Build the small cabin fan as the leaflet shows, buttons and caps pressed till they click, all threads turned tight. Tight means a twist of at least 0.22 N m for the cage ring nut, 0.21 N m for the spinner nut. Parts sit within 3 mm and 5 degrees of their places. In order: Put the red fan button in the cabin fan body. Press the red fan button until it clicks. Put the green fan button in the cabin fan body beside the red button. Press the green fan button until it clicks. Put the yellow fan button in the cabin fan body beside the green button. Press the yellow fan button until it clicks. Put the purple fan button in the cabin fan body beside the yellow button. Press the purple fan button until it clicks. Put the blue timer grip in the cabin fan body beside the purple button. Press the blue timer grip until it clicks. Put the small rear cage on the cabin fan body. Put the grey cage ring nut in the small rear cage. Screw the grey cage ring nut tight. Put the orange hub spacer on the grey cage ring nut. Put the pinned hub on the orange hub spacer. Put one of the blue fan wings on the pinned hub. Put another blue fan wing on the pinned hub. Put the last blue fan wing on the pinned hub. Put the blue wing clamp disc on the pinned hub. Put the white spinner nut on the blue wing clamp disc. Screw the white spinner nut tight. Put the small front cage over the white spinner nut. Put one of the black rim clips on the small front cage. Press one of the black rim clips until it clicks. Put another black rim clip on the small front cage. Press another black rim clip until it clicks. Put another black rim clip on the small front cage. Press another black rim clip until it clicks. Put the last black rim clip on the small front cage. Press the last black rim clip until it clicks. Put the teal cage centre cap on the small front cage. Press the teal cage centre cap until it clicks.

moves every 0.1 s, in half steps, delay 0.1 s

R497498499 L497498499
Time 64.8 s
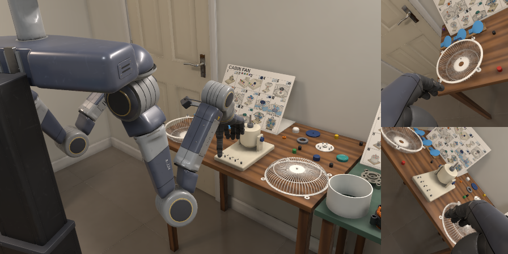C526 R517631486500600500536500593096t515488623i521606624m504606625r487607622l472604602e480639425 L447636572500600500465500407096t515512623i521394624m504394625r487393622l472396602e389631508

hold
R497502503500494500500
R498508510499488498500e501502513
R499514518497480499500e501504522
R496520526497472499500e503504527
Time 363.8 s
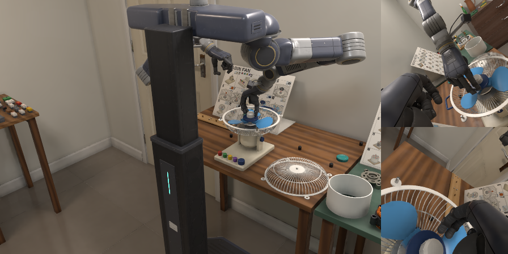C526 R555654597500600500442501581039t510517624i523571625m506572625r490540566l478539560e624574527 L532623637521596480429529564025t516481607i516425608m507457574r490460566l479461559e442617642

R466498493t507507500
R478498484t507509499
R504498450t506512499
R520500441t503509499
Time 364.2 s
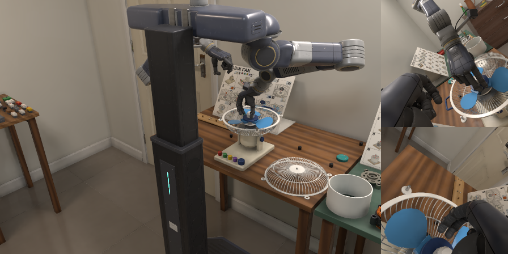C526 R552654590500600500442500581034t517523624i523572625m506572625r490540566l478539560e624577522 L532623637521596480429529564025t516481607i516425608m507457574r490460566l479461559e442617642

R514498478t499500500
R517500514t497497500m500497499e502470525
R539502533t497496500m500495498
R551502532
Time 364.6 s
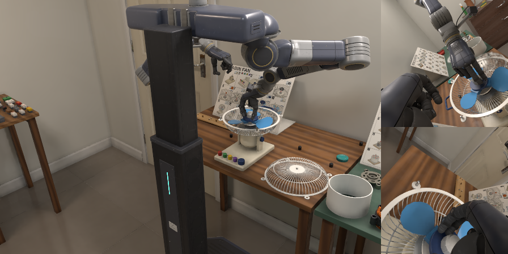C526 R556654591499600500442500581037t516523624i524573625m507577626r490540566l478539560e624569522 L532623637521596480429529564025t516481607i516425608m507457574r490460566l479461559e442617643

R548500514m499493498
R522500510i499495500m500498500
R474502531i499493500m500501501
R451500537i499494500
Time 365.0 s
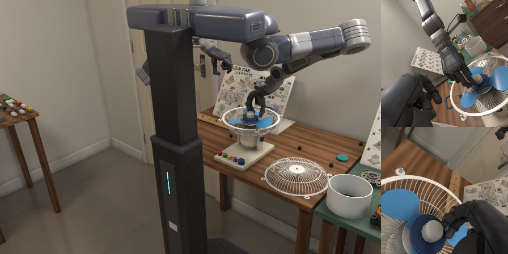C526 R561654595500600500442500581035t516522624i524574626m506571625r490540566l478539560e624566527 L532623637521596480429529564025t516481607i516425608m507457574r490460566l479461559e442617643

R465498511i500499499
R481498487t501502500i500501500
R479498477t503505500
R470498482t505506500
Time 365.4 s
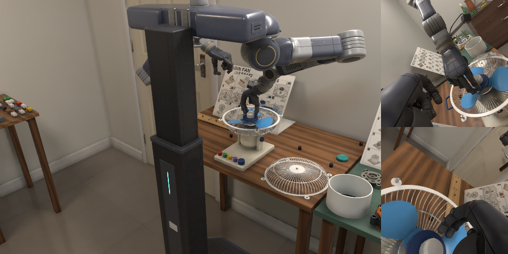C526 R555654597500600500442500581040t510517624i523572625m506572625r490540566l478539560e624572528 L532623637521596480429529564025t516481607i516425608m507457574r490460566l479461559e442617642

R467498495t507507500
R478498486t507510500
R504498450t506512500e503486448
R520498441t502510499e503468437
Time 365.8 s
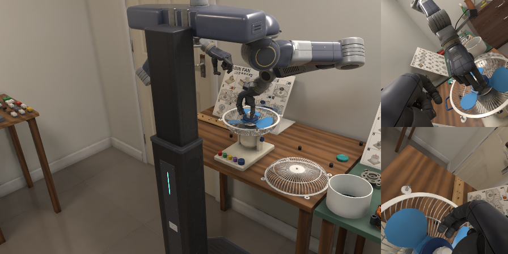C526 R551654592500600500442500581036t517521625i523572626m506572625r490540566l478539560e624575523 L532623637521596480429529564025t516481607i516425608m507457574r490460566l479461559e442617642

R516498476t499500500e501476478
R519502513t497497500e501474522
R539502533t497495500m499494499e501446537
R551500532
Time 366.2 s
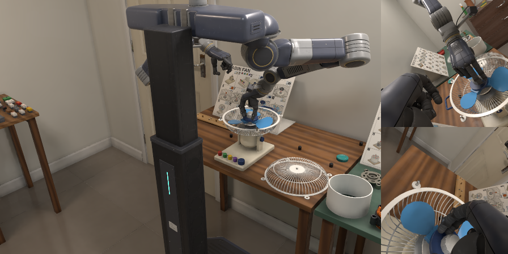C526 R555654590499600500442500581036t516523624i523572626m507577626r490540566l478539560e624568523 L532622637521596480429529564025t516481607i516425608m507457574r490460566l479461559e442617643

R548500514m499493498
R534500498i499495499m500498499
R518500492i499493499m500501500
Ri500491498
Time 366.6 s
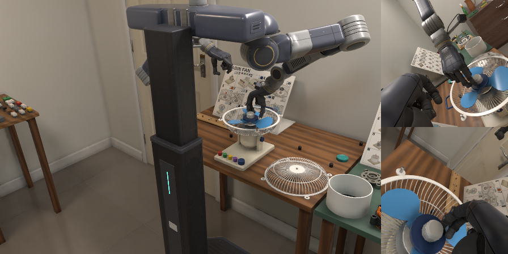C526 R563654593500600500442500581038t515521624i524578626m506571625r490540566l478539560e624558526 L532623638521596480429529564025t516481607i516425608m507457574r490460566l479461559e442617643

Ri500491498
Ri500490498
Ri500491499
Ri500491499
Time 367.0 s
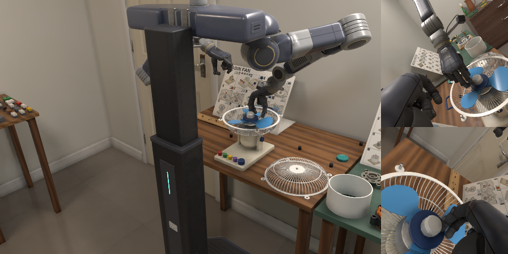C526 R564654593500600500442500582037t515521624i523574625m506572625r490540566l478539560e624558525 L532623637521596480429529564025t516481607i516425608m507457574r490460566l479461559e442617642

hold
hold
R474500511
R443500540
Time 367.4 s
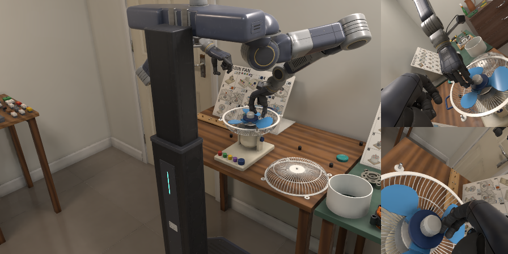C526 R564654593500600500443500582035t515521624i523571625m506572625r490540566l478539560e624561526 L532623637521596480429529564025t516481607i516425608m507457574r490460566l479461559e442617642

R441498535i501498500
R469498503i501503501
R481498482i500505501
R477500477t504506500i500505501
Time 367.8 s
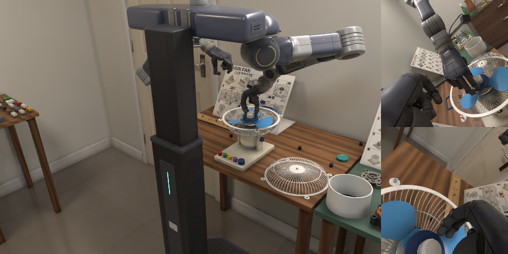C526 R556654597500600500442501582038t511517624i524568625m506572625r490540566l478539560e624570529 L532623637521596480429529564025t516481607i516425608m507457574r490460566l479461559e442617642

R471498484t505506500i500504500
R465498496t507508500i500502500
R482498479t507510499
R510496443t504512499e503478442
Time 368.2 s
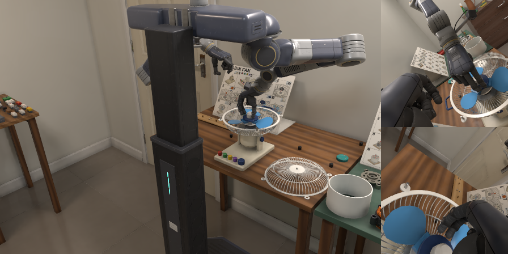C526 R551654594500600500442500581041t516516625i524572625m506572625r490540566l478539560e624575527 L532623637521596480429529564025t516481607i516425608m507457574r490460566l479461559e442617642

R520498447t501505499
R512500488t498498500
R521502519t497496500
R544502535m500494499
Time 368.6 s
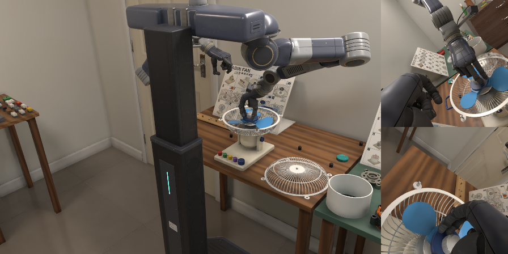C526 R554654589499600500442500581036t516523624i524572625m507577626r490540566l478539560e624569523 L532623637521596480429529564025t516481607i516425608m507457574r490460566l479461559e442617642

R552502529
R546500510m500493498
R511500515i499494500m500499500
R464500538i499492499m500501500
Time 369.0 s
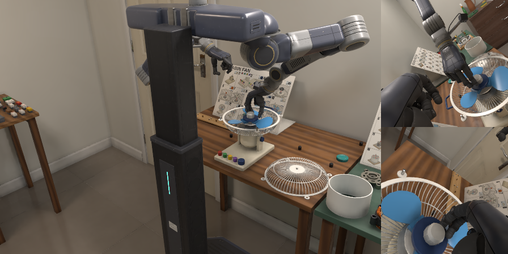C526 R562654594500600500442500581036t515522624i524575626m506570625r490540566l478539560e624559528 L532623637521596480429529564025t516481607i516425608m507457574r490460566l479461559e442617642

R451500533
R473500503i500500499m500502500
R481498482i500501500
R477498477t504504500
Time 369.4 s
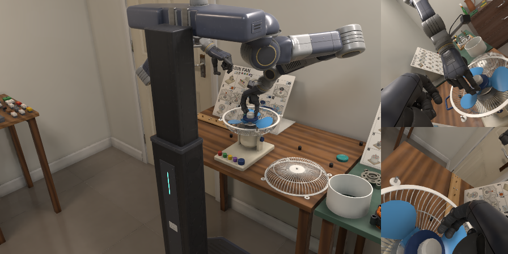C526 R556654597500600500442501581039t510518624i524572625m506572625r490540566l478539560e624568530 L532623637521596480429529564025t516481607i516425608m507457574r490460566l479461559e442617642

R469498485t506505500
R466498497t507507500
R481498478t507510500
R509498441t505512499e506480438
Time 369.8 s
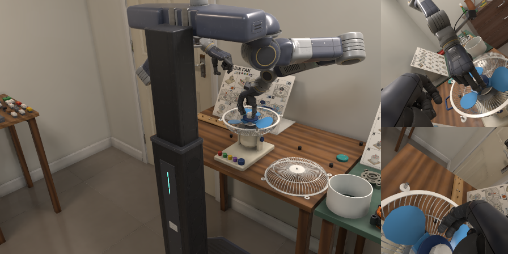C526 R551654593500600500442500581038t516519625i524572625m506573625r490540566l478539560e624574528 L532623637521596480429529564025t516481607i516425608m507457574r490460566l479461559e442617642

R520498447t501506499
R512498488t498499500
R521502519t497497500m500496499
R544502535m499495499
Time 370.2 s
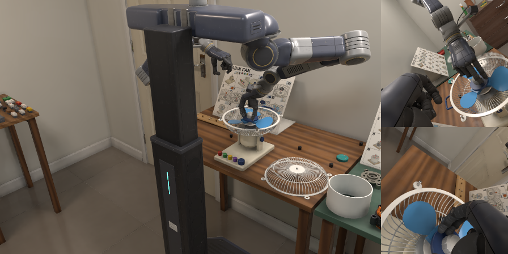C526 R554654588499600500442500581035t517524624i524572625m507576626r490540566l478539560e624568523 L532622637521596480429529564025t516481607i516425608m507457574r490460566l479461559e442617643

R552500529t499498500m499494499
R546500510m499493499
R513502514m500499500
R464500538i499492499m500501500
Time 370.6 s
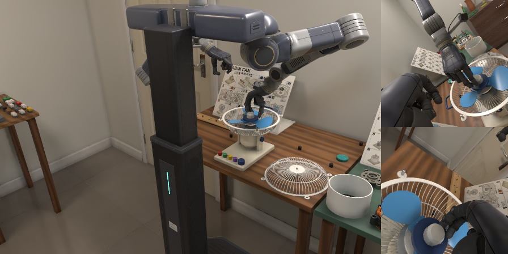C526 R562654594500600500442500581037t515522624i524577626m506570625r490540566l478539560e623558529 L532623638521596480429529564025t516481607i516425608m507457574r490460566l479461559e442617643

R451498533i500496500
R472500501i500499500
R483500481i500501500
R477500477t504505500
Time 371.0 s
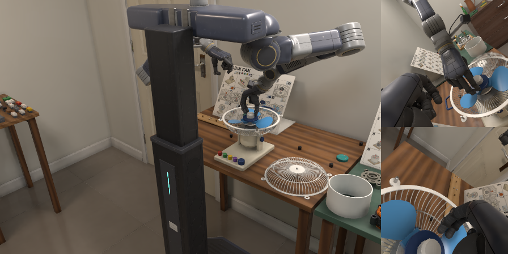C526 R556654597500600500442500582039t510518624i524571625m506572625r490540566l478539560e624567531 L532623637521596480429529564025t516481607i516425608m507457574r490460566l479461559e442617643

R469498485t506505500
R467498495t507507500
R482498479t507510500
R510498443t505512499
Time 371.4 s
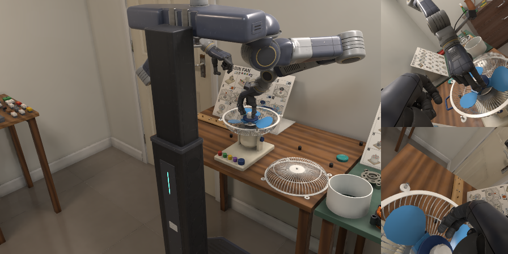C526 R551654594500600500442500581041t515516625i524572625m506572625r490540566l478539560e624573529 L532623637521596480429529564025t516481607i516425608m507457574r490460566l479461559e442617642

R520498447t501507499
R514498487t498499500e502474495
R521502517t497496500e497462534
R541502532m499494499
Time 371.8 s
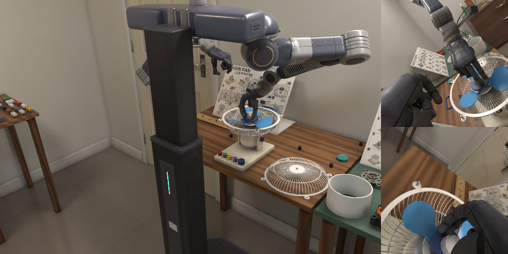C526 R554654588499600500442500581035t517524624i524572625m507576626r490540566l478539560e624567524 L532622637521596480429529564025t516481607i516425608m507457574r490460566l479461559e442617642

R551500528t499498500m499494499
R548500510m499493498
R534500498m500498500
R517500495i499491499m500501500
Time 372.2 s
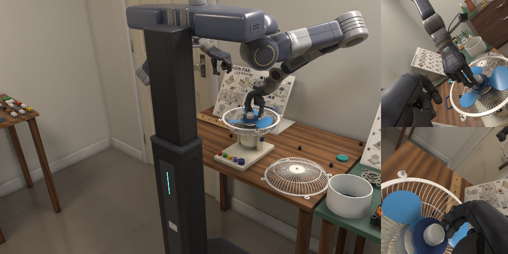C526 R563654593500600500442500581039t515521624i524579626m506570625r490540566l478539560e623554530 L532623638521596480429529564025t516481607i516425608m507457574r490460566l479461559e442617642

R506500493i499489499
Ri499490499
Ri499489499
R477500512i499489499
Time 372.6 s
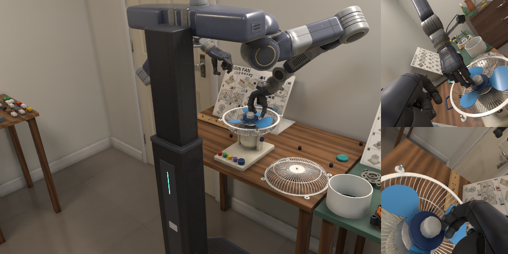C526 R564654593500600500442500582038t515521624i523576626m506572625r490540566l478539560e623554529 L532623637521596480429529564025t516481607i516425608m507457574r490460566l479461559e442617642

R449502538i500489499
R446500532
R471498504i501501500
R481498482t501503500i500506500
